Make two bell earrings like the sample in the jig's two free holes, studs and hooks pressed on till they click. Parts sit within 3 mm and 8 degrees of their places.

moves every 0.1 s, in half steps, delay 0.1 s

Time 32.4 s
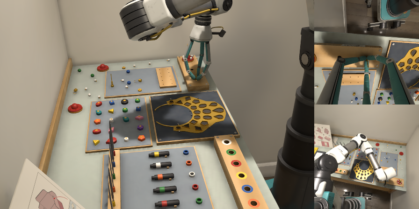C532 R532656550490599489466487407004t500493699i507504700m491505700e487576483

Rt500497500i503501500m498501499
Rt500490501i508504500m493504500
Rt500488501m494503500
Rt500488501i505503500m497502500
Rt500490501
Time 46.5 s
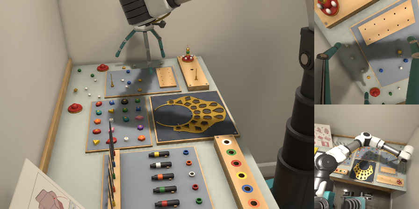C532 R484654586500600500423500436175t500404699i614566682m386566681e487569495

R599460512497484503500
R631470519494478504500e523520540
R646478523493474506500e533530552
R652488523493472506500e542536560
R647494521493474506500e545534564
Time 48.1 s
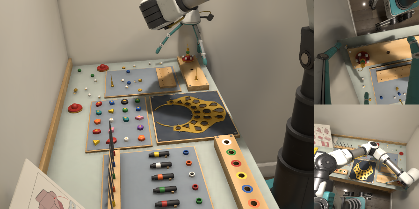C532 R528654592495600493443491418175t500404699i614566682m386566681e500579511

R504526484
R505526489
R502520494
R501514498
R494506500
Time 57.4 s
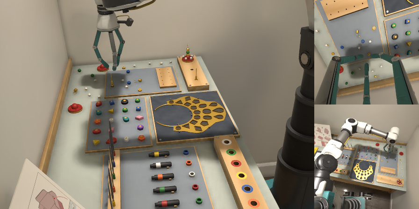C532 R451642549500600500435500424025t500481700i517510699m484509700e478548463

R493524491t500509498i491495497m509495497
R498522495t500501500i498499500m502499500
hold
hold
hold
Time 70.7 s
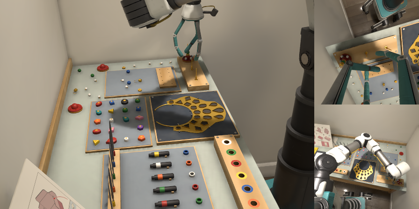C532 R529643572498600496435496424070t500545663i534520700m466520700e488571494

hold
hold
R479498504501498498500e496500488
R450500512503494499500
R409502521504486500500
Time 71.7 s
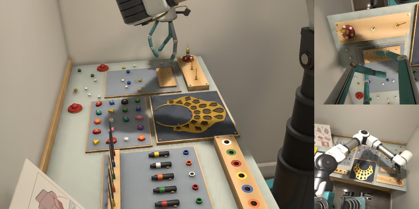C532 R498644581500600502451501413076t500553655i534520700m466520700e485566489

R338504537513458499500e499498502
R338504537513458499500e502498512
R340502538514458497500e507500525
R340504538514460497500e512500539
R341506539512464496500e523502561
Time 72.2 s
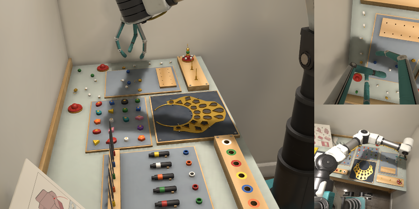C532 R462646590501599512481511403076t500553655i534520700m466520700e485566492

R347510537512466498500e530502586
R365516534509474499500e541500601
R387522527506480500500
R426530517504486500500
R460538508
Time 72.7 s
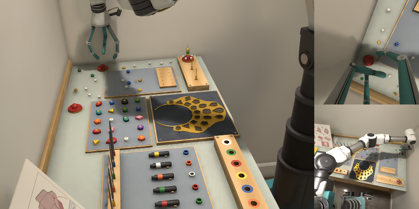C532 R438650597502599516497516401076t500553655i534520700m466520700e493565511

R487532501503496503500
R499520497
hold
hold
hold
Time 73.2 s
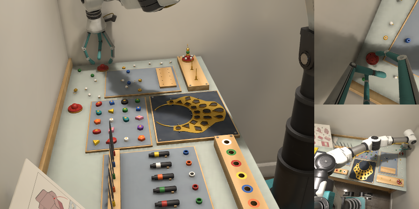C532 R435655597500598517498517402076t500553655i534520700m466520700e496565516

hold
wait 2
R507494494
R509492493
hold
hold
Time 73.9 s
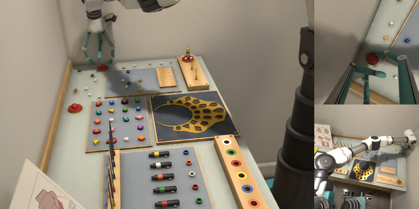C532 R435655597500598517498517402076t500553655i534520700m466520700e495566514

hold
hold
R504504495
R505512493
R507522494
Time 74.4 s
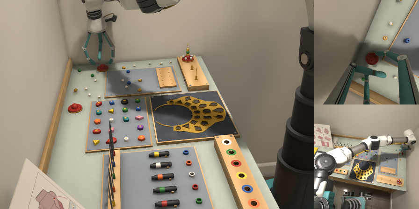C532 R435655597500598517498517402076t500553655i534520700m466520700e495566515

R507526494
R507524494
R507518494
R506510496
hold
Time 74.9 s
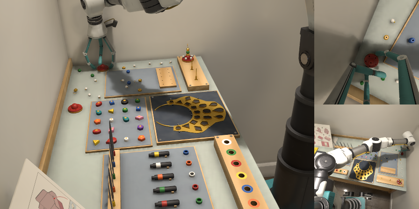C532 R435661597500598518498518402076t500553655i535520700m466520699e498567518

hold
Rm499500500
Rm498500500
Rm497500500
hold
R507494494
Ri500501500
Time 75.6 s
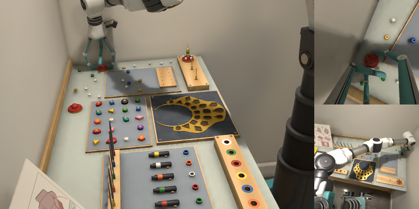C532 R435661597500598517498517402077t500553655i535520700m464520699e499567519

Rm501500500
R507494494500500500500
hold
Rm501500500
hold
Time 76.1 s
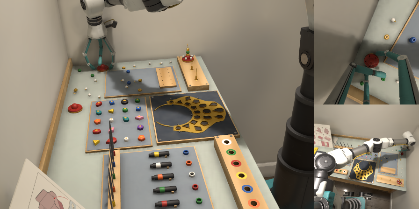C532 R435661597500599517498517402077t500553655i535520699m465520699e499567520

hold
hold
R509494495
R509492495
hold
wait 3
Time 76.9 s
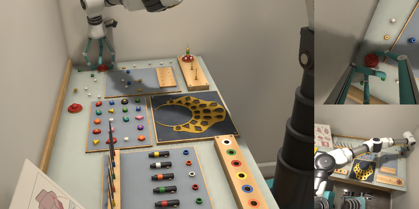C532 R435661597500599517498517402076t500553655i535520699m465520699e499567519

hold
hold
R509494493
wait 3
R507494494
hold
Ri496497500m504498500
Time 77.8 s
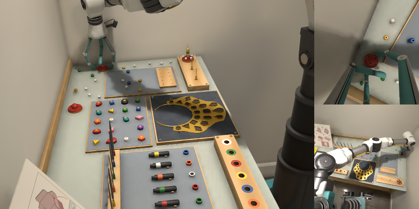C532 R436661597500599517498517402076t500553655i535520699m465520699e498567518

Ri492495500m508496500
hold
hold
Ri496498500m505497500
Ri494497499m508497499
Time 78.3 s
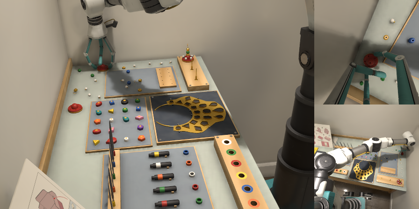C532 R435661596500599517498517402067t500553655i529516700m470516700e498567518

Ri492497499m510496499
Ri490497498m511497498
Ri488498498m512498498
Ri486499498m512500498
hold
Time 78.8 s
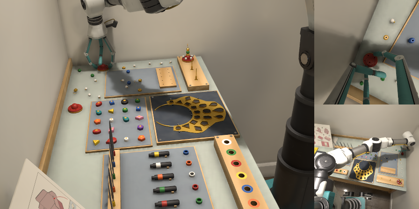C532 R436660597500599517498517402065t500553655i529515700m472514700e498567518

hold
R511470494
R518448492
R545438486502504501500
R572446478500508500500i509501501m492501501
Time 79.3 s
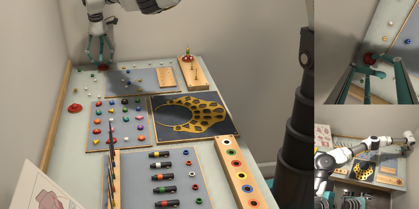C532 R439654596500598517497517402052t500553655i516514698m483514698e493566510

R599454474500512500500e455502398
R604464473500514500500m492501501
R577476482
hold
hold
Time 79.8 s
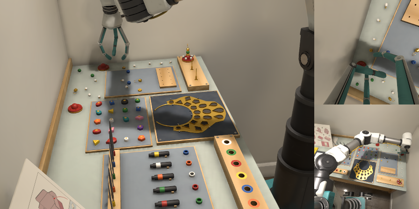C532 R454649592500598518491518402064t500553655i527516699m473515699e486566493

R504498500499500497500
hold
hold
hold
Ri508504500m492505500
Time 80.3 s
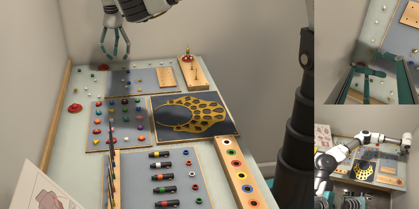C532 R454649592501599517491517402064t500553655i527516699m473516699e486566494

hold
hold
hold
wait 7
R500498500
R499498502
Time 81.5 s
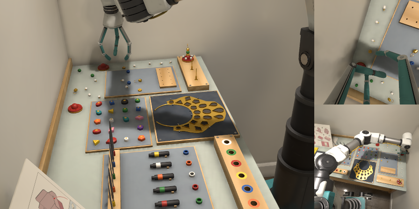C532 R453649592501599517491517402076t500553655i535520699m466520699e486566494

hold
hold
hold
hold
R496486488501504503500
R490478477500512504500
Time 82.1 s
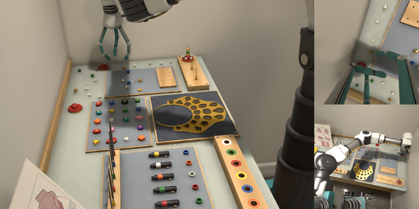C532 R453649593501599517491517402076t500553655i535520699m466520699e486566494

R485478468501542509500
R486488466498574516500
R486498471497602523500
R486504475496618526500e495494485
R485504479496626526500e497498490
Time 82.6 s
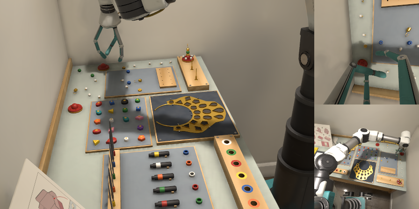C532 R449647586498599516436511424076t500553655i535520699m466520699e483562489

R483506482496628526500
R481506488494630526500
R480506496491630527500
R483504506491630527500
R484504513489630526500e509504532
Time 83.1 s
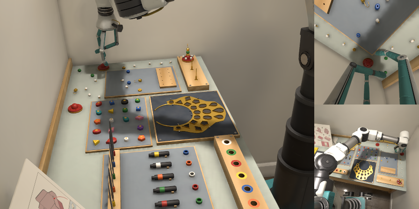C532 R445649585494599515400495495076t500553655i535520699m466520699e483561489

R482506517489626526500e511508532
R484506519488622525500e513508536
R482510523489604521500e516508545
R479514526491582516500e521508550
R485526522494552510500e523516550
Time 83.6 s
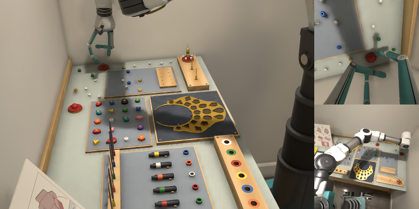C532 R440652590490599513432483571076t500553655i535520699m466520699e485562496

R490534513
R498528506
hold
hold
hold
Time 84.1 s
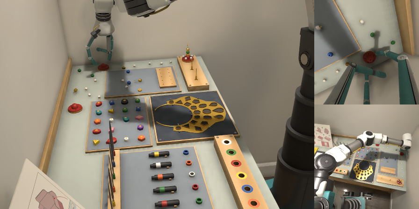C532 R439656591489599513438483576076t500553655i535520699m466520699e488564501

hold
R503504497
R501512498
R501522498
R501526498
R503524499
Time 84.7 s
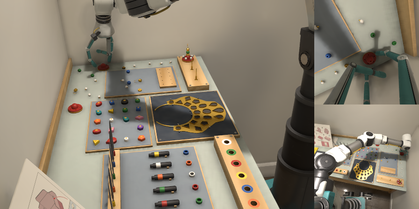C532 R439660591489599513437483576076t500553655i535520699m466520699e489565502

R503518499
R503510499
hold
hold
Ri500501500
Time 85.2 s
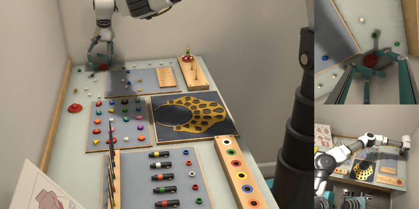C532 R438663591489599513437483576076t500553655i535520699m465520699e489567503

hold
hold
R503496497i500501500m499500500
Ri500501501
Rm498499501
Ri501500500m499500500
Ri501499500
R503496499i501499499m502500499
Rm501500500
R503496497
hold
R503494497i499500500
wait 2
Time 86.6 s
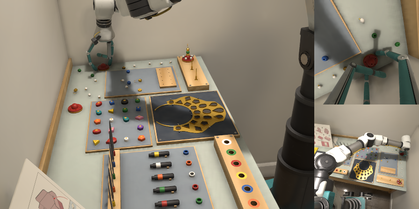C532 R438662591489599513437483576076t500553655i535520699m465520699e489566503

hold
Ri496498500m504498500
Ri492496500m508496500
Rm507496500
hold
Ri495497501m504497500
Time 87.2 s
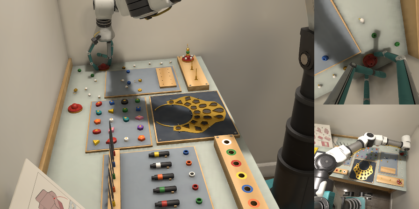C532 R438662591489599513437483576068t500553655i529517699m471517700e489566503

Ri493497501m507497500
Ri492496500m509496499
Ri490496498m511497498
Ri489497497m512499497
Ri490499497m513500497
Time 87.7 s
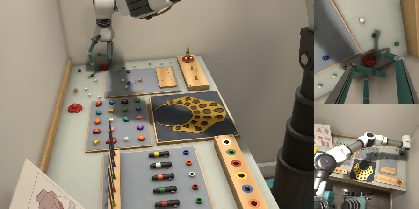C532 R438662591489599513437483576065t500553655i528514700m472514700e489566502

hold
hold
hold
R508474497
R517450494500502500500
R554434483500508500500e474484442
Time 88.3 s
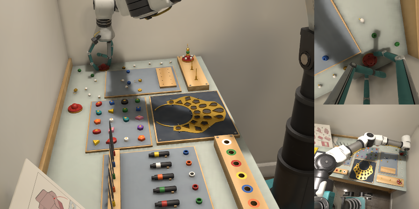C532 R439660591489599513438483576065t500553655i529515700m473515700e488565501

R598434473500512500500e469486416
R637444461500518500500e469488407
R657452458500522500500e473482413
R667460456498526499500e479480429
R670464455499528497500e484480439
